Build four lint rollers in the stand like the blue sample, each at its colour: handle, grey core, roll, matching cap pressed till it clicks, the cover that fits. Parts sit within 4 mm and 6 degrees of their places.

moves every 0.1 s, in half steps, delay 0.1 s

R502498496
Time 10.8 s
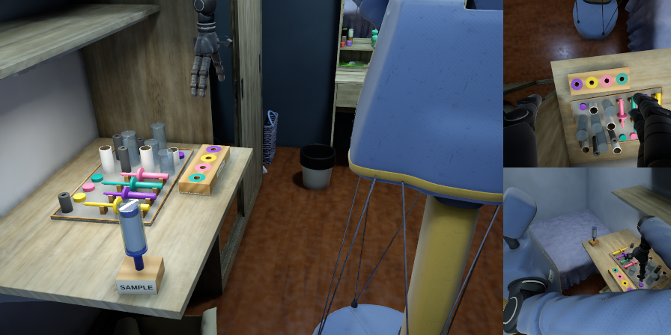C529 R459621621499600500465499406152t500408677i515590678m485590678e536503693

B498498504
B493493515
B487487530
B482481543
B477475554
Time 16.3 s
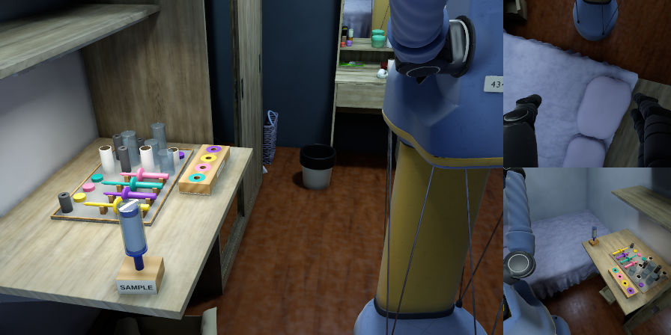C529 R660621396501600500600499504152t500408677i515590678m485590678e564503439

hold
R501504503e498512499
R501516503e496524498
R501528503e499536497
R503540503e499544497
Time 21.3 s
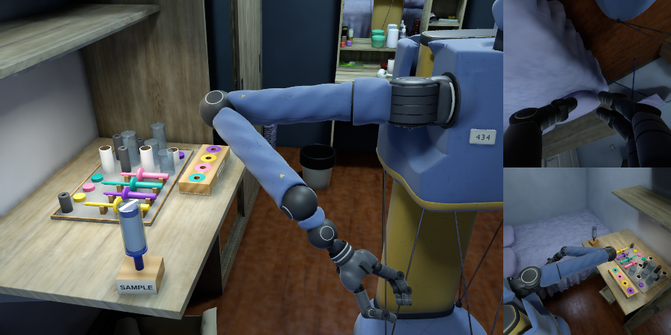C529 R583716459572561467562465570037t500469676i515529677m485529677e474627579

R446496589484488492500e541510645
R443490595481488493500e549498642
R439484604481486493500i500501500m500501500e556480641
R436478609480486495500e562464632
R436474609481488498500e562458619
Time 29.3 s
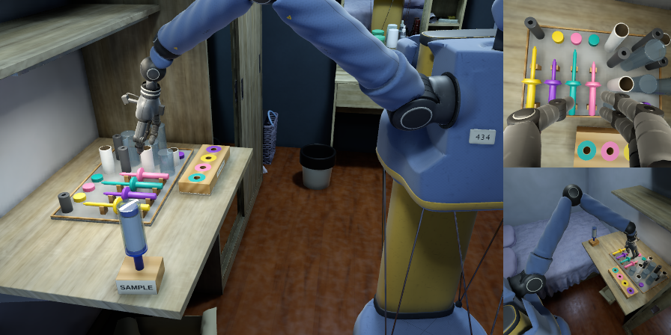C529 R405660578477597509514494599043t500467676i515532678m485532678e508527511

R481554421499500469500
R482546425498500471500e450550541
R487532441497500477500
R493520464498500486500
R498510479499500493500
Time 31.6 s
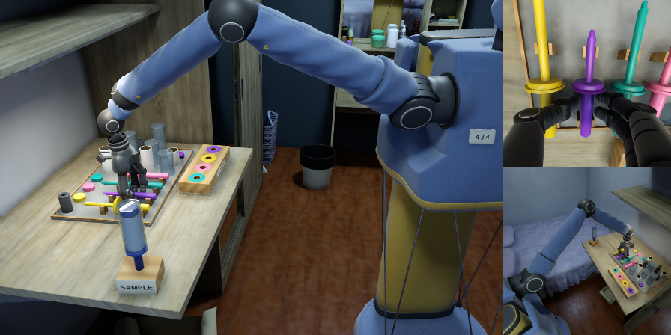C529 R400692555510599507513491599025t500475676i515523678m485523678e490548519

Rt500504500i500495500m500495500
Rt500499500i500495500m500499500
R501494503502500501500t500510496i500492497m500492497
R505474504507504503500t500521491i500485493m500484493
R509450509513508506500t500530486i500478490m500478490
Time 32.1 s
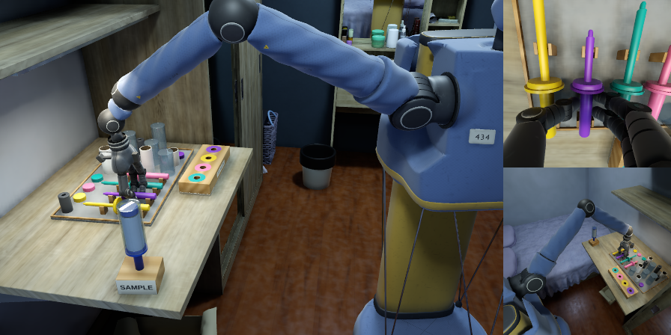C529 R400691555509599509514489598017t500478676i515517678m485518677e492547517

R520434518517512510500
R529436529521516512500m500478491
R531448534524518515500
R528464535527520519500
R534470540528520520500
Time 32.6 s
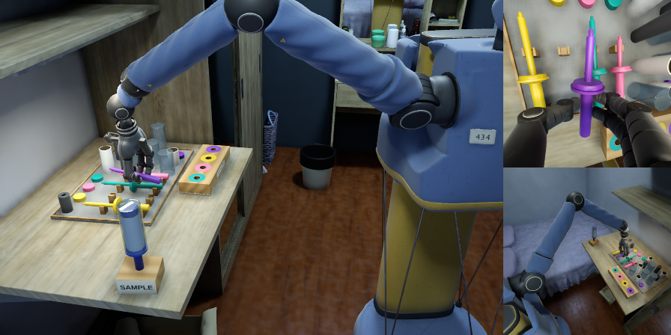C529 R406677563499596528531474591015t500480676i515517677m485518677e503539499

R542470548527518519500e530520417
R547470555527518519500e526526424
R547472559527520519500
R548476562527520519500
R548480562527520519500
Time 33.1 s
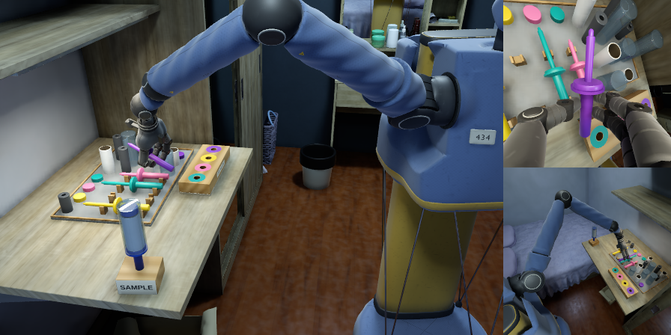C529 R417670576490587549551462577015t500480676i515517677m485518677e511541483

R547482561526518521500
R547486561527516523500
R544490558523512526500e506522472
R541492554522510528500e500500500
R543494555522510530500e494496508
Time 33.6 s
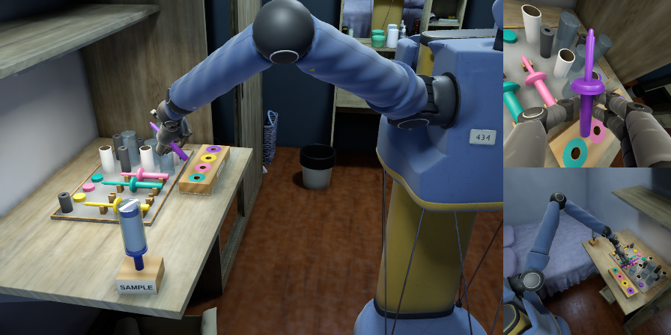C529 R428666593482570569570460559015t500480676i515517677m485518677e516547470

R543496555522508530500e487506509
R541498554522508530500e479514512
R541500554522508530500e471522520
R542502557522508532500e462530524
R543502560522508532500e453536531
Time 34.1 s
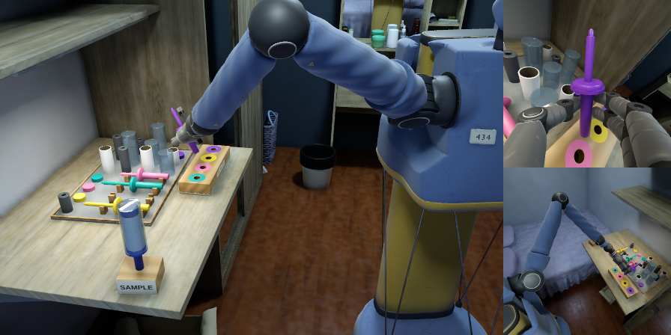C529 R439665608471549582584472546015t500480676i515517677m485518677e514546474

R541502559522510530500e446544535
R541506559522510530500e443562529
R537506553521508532500e440564540
R532506546522508530500e439568542
R531508543521508527500e442576535
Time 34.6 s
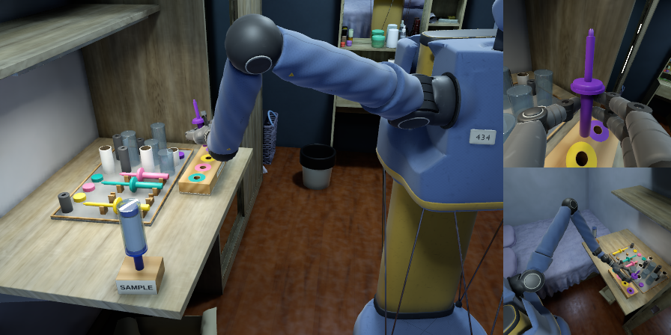C529 R449666623468523592593490535015t500480676i515517677m485518677e502556483

R531512543518506524500e444570545
R529518538510504516500e452546557
R524522529e465530548
R518516519
R511508509
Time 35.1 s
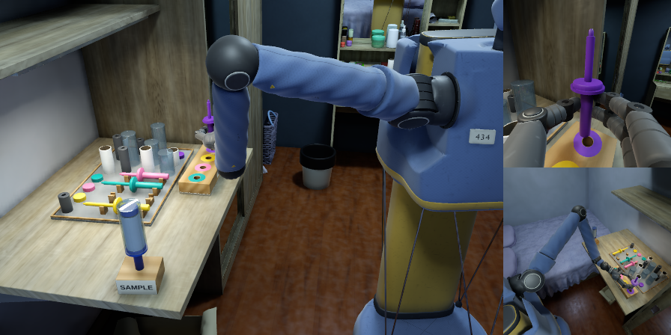C529 R456671632469509595595500531015t500480676i515517677m485518677e489569495

hold
R503500503
hold
hold
hold
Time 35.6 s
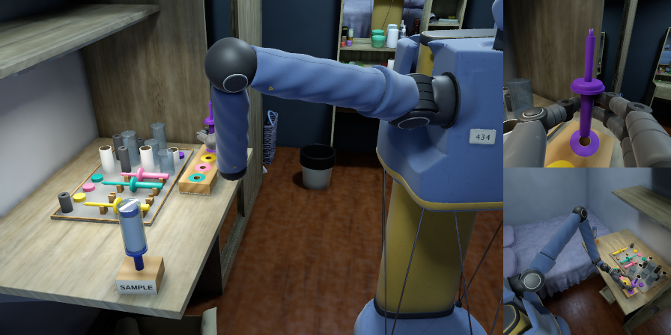C529 R457671633470509595595500531015t500480676i515517677m485518677e489570495

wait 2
R503512503497500501500
R504526506496500500500
R504528506
R503524503
R503530503
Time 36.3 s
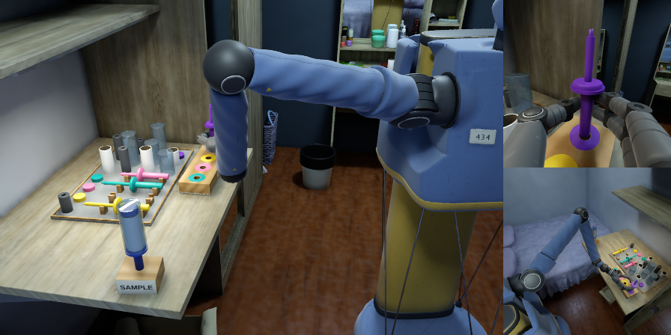C529 R457677633470511595595500531015t500480676i515517677m485518677e487573498

R504538502
R501538503
R501528503
R504514502
hold
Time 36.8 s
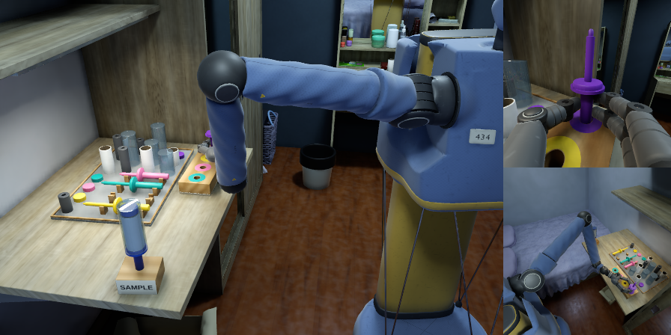C529 R457686633470511595595500530015t500480676i515517677m485518677e483579502

hold
R501498503t500515494i500489496m500489496
Rt500500499i500499500m500499500
Rt500499500i500501500m500501500
R503498499498500499500t500498500i500503500m500503500
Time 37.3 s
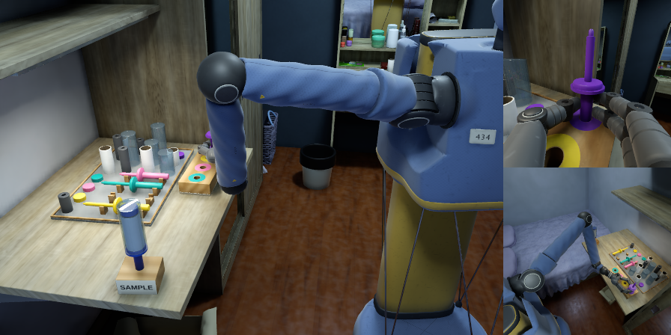C529 R457686633470511595595500531017t500479676i515518678m485518678e483580503

R509494484494500493500t500497500i500504500m500504500
R520488467491500485500t500492500i500510500m500509500
R541476453488502479500t500489500i500513500m500512500
R556464445484502473500t500492500i500510500
R554454439482500472500
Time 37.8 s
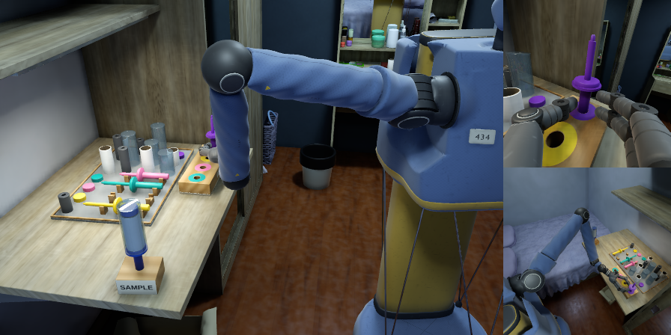C529 R463683624472521594595490531038t500469676i515529678m485529678e492563495

R539450434482500472500e577382467
R506462434483498475500t500499501e568400481
R477478436483494479500e554418498
R465488446481490478500e543426516
R468490459478486477500e539426529
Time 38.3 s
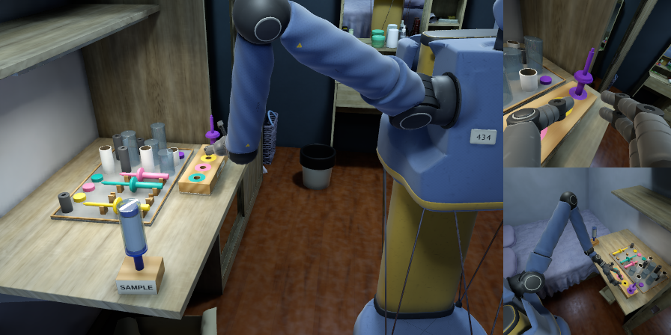C529 R466674606475542587589474538045t500466677i515533678m485533678e509536492

R470492464476484476500
R467492463476484476500
R460494457475484478500
R454496452475482478500
R448498450476482476500
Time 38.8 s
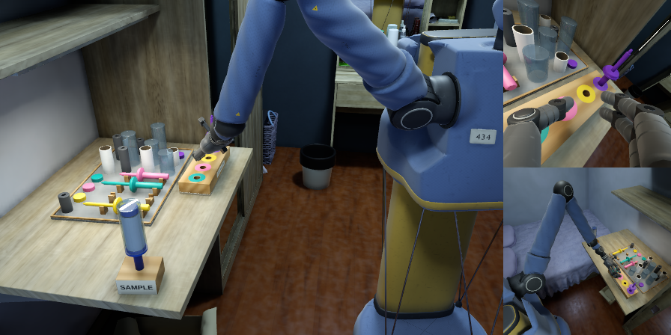C529 R456674594475565572575466557045t500466677i515533678m485533678e519518503

R444498445476484476500
R438498443476484476500
R435498441475484478500e490492546
R434498439475484478500
R432500438476482476500
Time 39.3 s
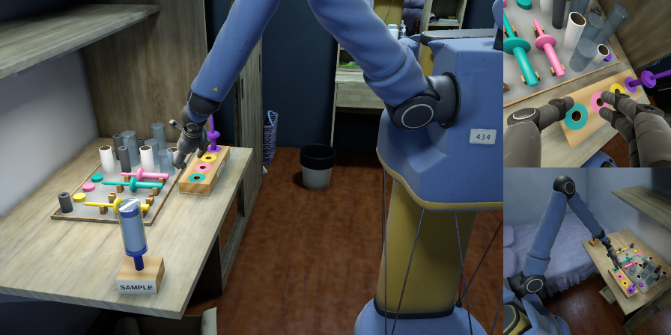C529 R441674579481582554558465574045t500466677i515533678m485533678e520513513

R432500438476482476500
R431500440475484478500
R431500440475484478500
R431502440475484478500
R432502438475484478500
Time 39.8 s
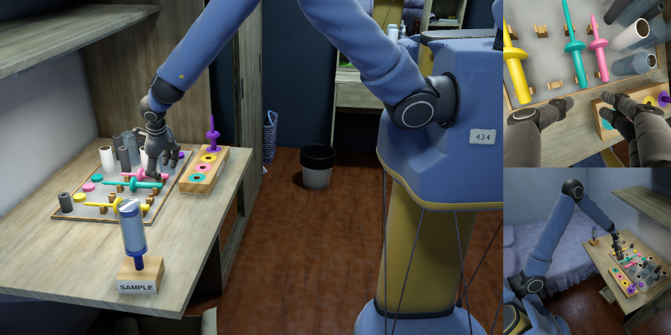C529 R419675559496595531535473590045t500466677i515533678m485533678e511518527

R432502438475484478500
R432502438475484478500
R436502442477484478500
R452502456482488483500
R469500472487492490500
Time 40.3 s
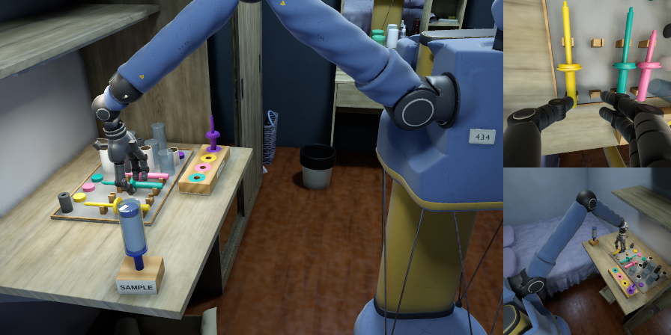C529 R401676542515598511516487598045t500466677i515533678m485533678e497533537

R485498484491496496500
R494496493496498498500
R499496497
hold
hold
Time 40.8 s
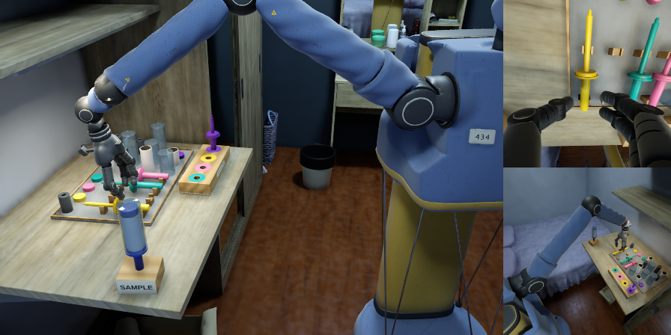C529 R398676538518598507512491599045t500466677i515533678m485533678e494536538

hold
hold
hold
hold
R500522504t500506500i500495500m500496500
R500548504
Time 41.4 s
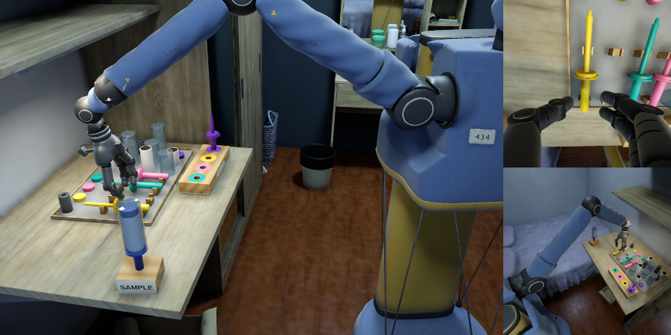C529 R397678539518598507512491599043t500467677i515532678m485532678e494537539

R500560504t500506500i500495500m500496500
R501554503t500506500i500495500m500496500
R504542502t500506500i500495500m500496500
R505526503t500506500i500495500m500496500
R505510503t500506500i500495500m500496500
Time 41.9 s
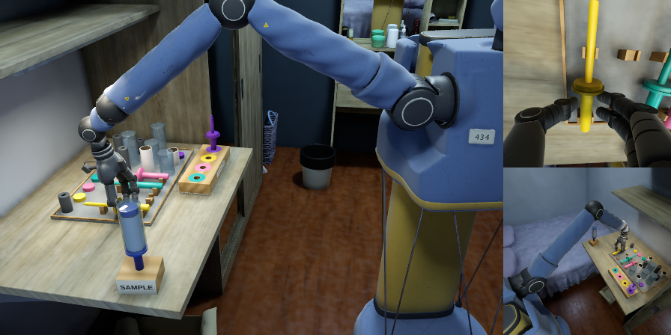C529 R397691539519598507512491599027t500476677i515525678m485526678e489544538

Rt500506500i500495500m500496500
Rt500506500i500495500m500496500
Rt500500499i500499500m500496500
Rm500496500
R503494503t500503499i500498499m500501500
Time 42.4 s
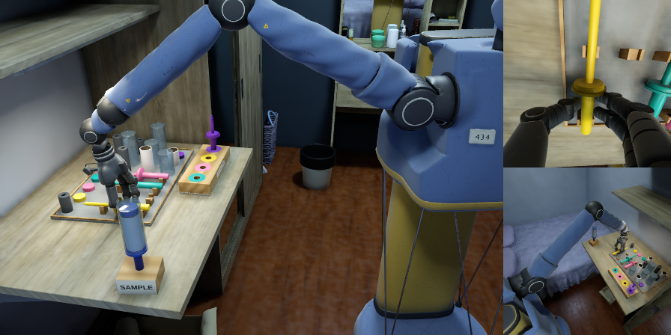C529 R397692539518598507513491599020t500479677i515521678m485521678e489545538

R507476510t500515495i500490497m500494498
R514456517t500526489i500482493m500485494
R523448531506504507500t500534483i500477490m500478491
R530454536512508512500t500530484i500476489
R531462534518512517500t500529485
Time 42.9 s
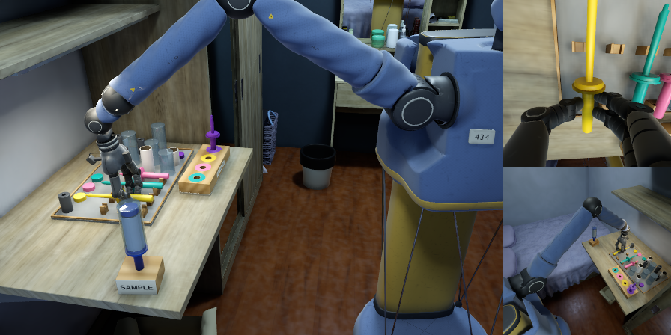C529 R401684543515598509515489598014t500483676i515520678m485519677e493538539

R529474533523516522500t500528485i500475489
R532476537525516522500
R537474544525516522500
R541470550525516522500
R544472553525516522500
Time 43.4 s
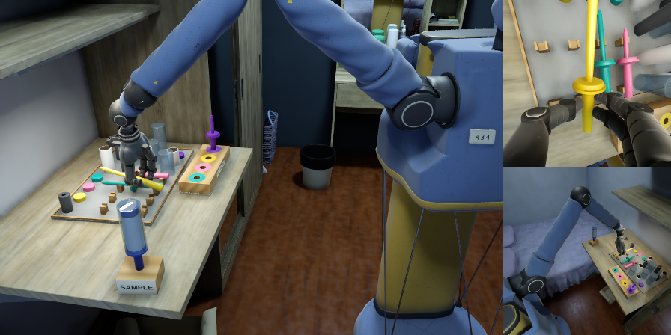C529 R410676556496595531535472589013t500483676i515520678m485519677e507523524

R545476551525516522500
R541478550525516522500
R541480550527516523500
R542484552527516523500
R541484550525516522500
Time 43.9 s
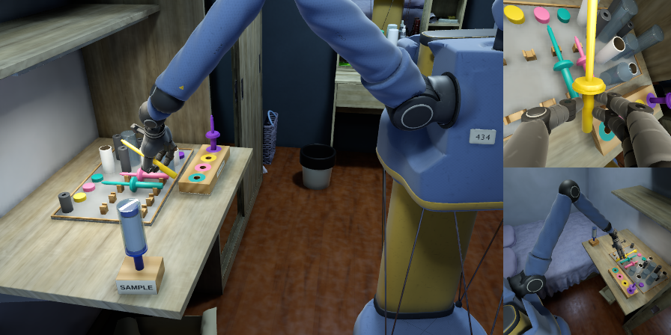C529 R420672569484584551553463576013t500483676i515520678m485519677e514519513

R540486552524516524500
R543488555522514528500
R547492557519510531500
R547492557517506530500
R548494558518506533500
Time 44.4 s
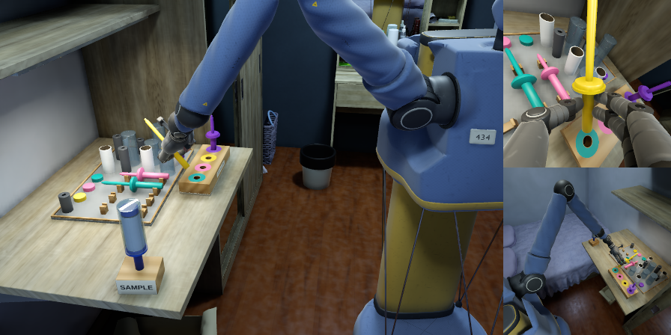C529 R432669585470565570572467561013t500483676i515520678m485519677e517521501

R548498558518506533500
R547500557518506533500
R544504558517506534500
R544504558515506534500e454580466
R543506555516506532500
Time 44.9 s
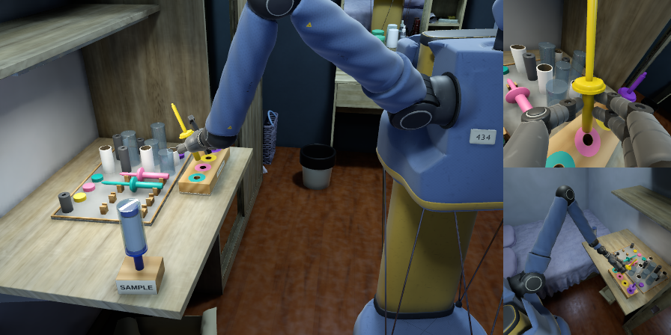C529 R444669601458542580584484552013t500483676i515520678m485519677e510535492

R541506550518506533500
R533508539518506533500
R525508531516504532500
R523508531510504520500
R523510531
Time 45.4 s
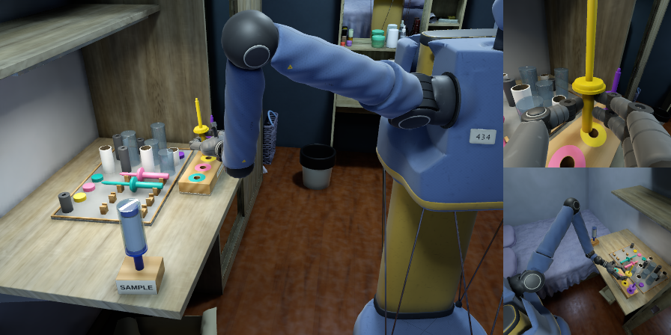C529 R451671610453519586588499548013t500483676i515520678m485519677e500555487

R520506524
R513502515502500501500
hold
hold
hold
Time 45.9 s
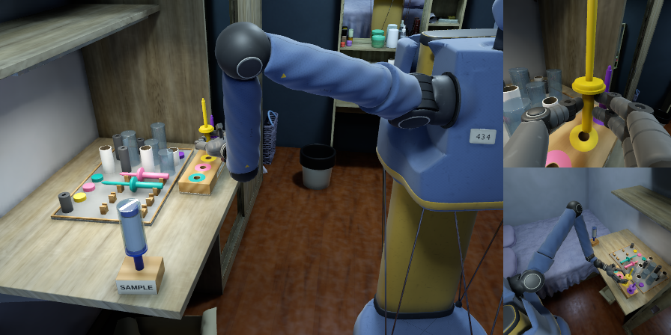C529 R455672614454517587588500547013t500483676i515520678m485519677e496561489

hold
hold
Rt500527486m500479491
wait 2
R503510499498500504500
R502520496497500507500
R502524496
R502522501
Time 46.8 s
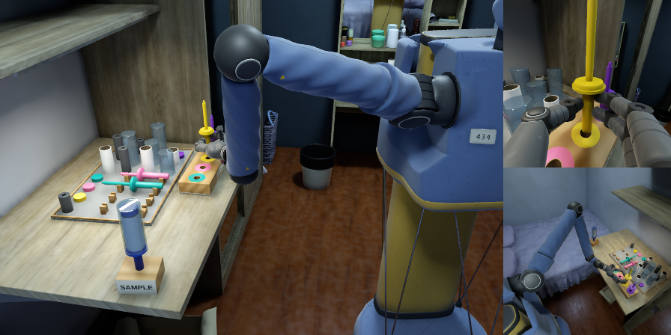C529 R454675613454517587588503547014t500483676i515520678m485519677e495563489

R503530503
R503538503
R502536501e480540510
R502526501e485532509
R504514502
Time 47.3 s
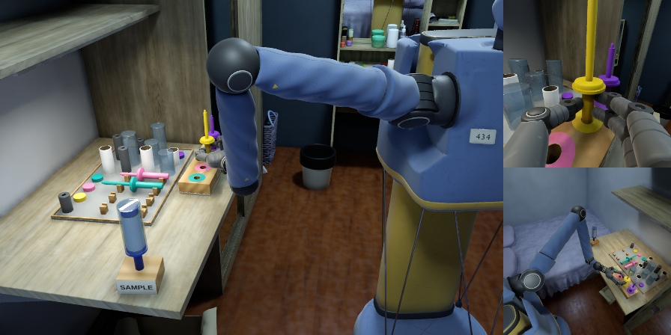C529 R454684613454517587588503547013t500483676i515520678m485519677e489572493

hold
hold
R501498503t500521490i500481492m500484493
Rt500507497i500493498m500494498
Rt500499500i500501500m500501500
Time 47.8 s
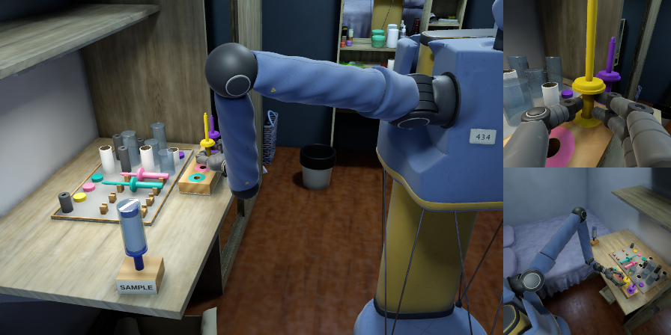C529 R455686613454517587588503547014t500483676i515520678m485519677e489573493

R503498499t500498500i500502500m500502500
R514496480t500497500i500503500m500503500
R526492457t500497500i500504500m500504500
R541488431t500486500i500512500m500513501
R549488413i500510500m500510501
R551486404i500507500e529480461
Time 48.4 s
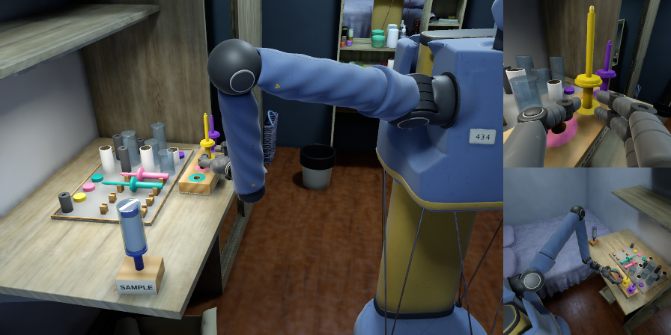C529 R460685604453517587588503547026t500476676i515526678m485525677e492569490

R546486405e533478458
R521482406496500498500e537462468
R495480412493500497500m500501500e541442477
R465478433485502493500e547424489
R445478453478502490500e542408519
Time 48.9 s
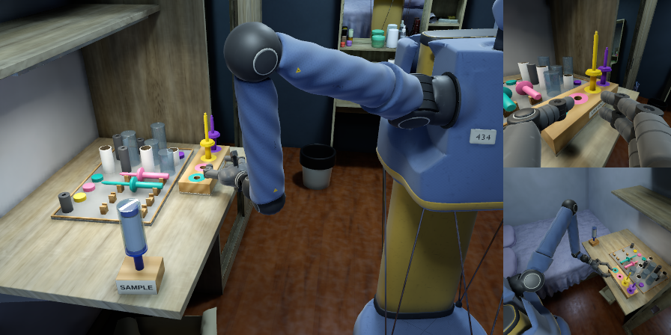C529 R466680575454522586588503547043t500466676i515532678m485532678e505553480

R429476463475500488500e530404549
R414476467474500486500e523412566
R402476468474500486500e515424573
R396476467471500487500e508438574
R395480469471500487500
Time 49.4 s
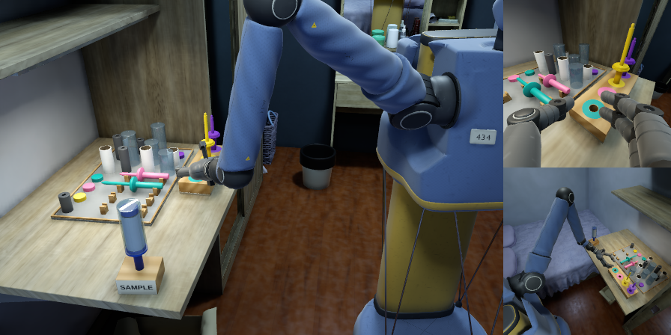C529 R443675565459546578589503545044t500466676i515532678m485532678e512529496

R395482469471500487500
R396484472471500487500
R397486475471498487500
R396488476470498488500
R394492477472500489500
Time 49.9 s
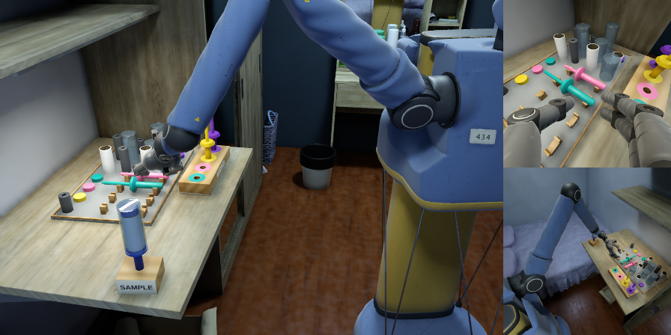C529 R413672556467570563590503544044t500466676i515532678m485532678e509523516

R393496479473500487500
R393498479475500488500e449550543
R394500482475500488500e444562540
R395504484474500490500e439574542
R392508485472500489500
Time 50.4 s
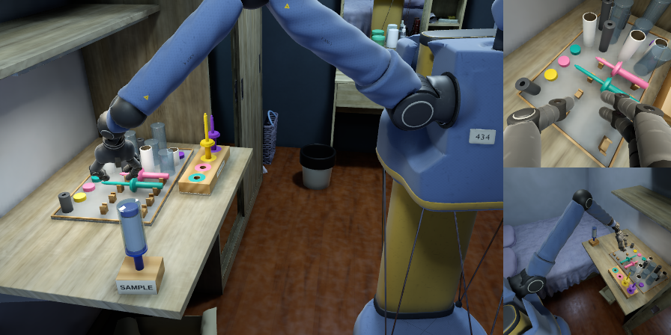C529 R383672550478587544591502542044t500466676i515532678m485532678e496535529

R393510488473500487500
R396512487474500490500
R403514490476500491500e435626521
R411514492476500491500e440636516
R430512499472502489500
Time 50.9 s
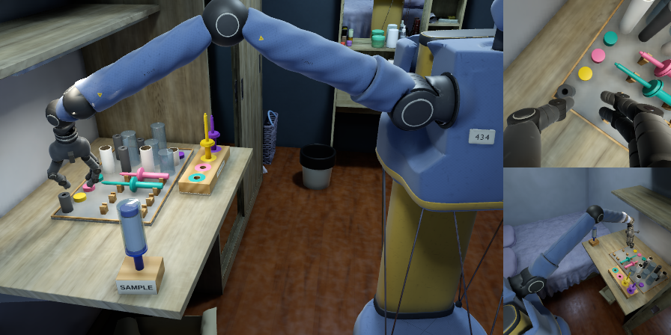C529 R357675546488596524591501542044t500466676i515532678m485532678e483557535

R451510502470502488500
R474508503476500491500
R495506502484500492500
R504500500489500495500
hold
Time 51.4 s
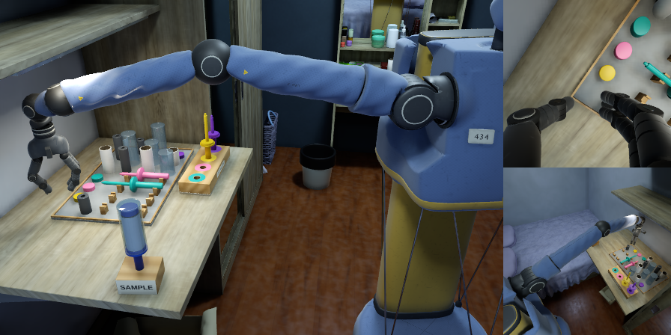C529 R344678545499600503591500541044t500466676i515532678m485532678e474582545

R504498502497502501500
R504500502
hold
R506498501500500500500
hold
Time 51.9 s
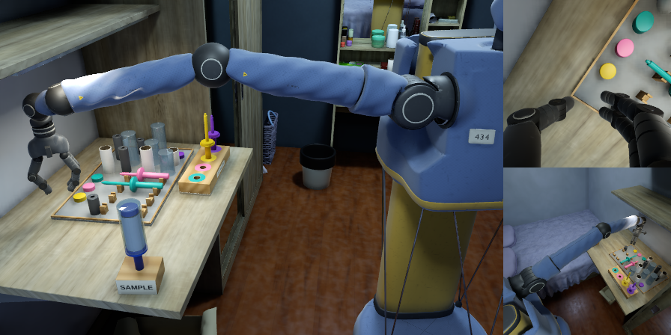C529 R344678545500600500591500541044t500466676i515532678m485532678e473584546

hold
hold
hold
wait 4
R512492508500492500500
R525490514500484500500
